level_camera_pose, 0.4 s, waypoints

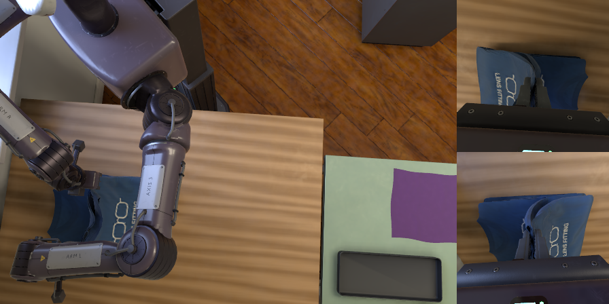R -407 1047 56, 0 100 -5, 100 0 -7, 7. L -420 1054 -159, 0 100 -6, -100 0 7, 7. Base. Camera 2074, 1 99 14, 100 -1 0
R398762264500600495600500493007 L395764210500600494400500507007 B500500500

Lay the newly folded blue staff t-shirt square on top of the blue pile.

R373786267519598489598481492000 L370788212517596478402519508000
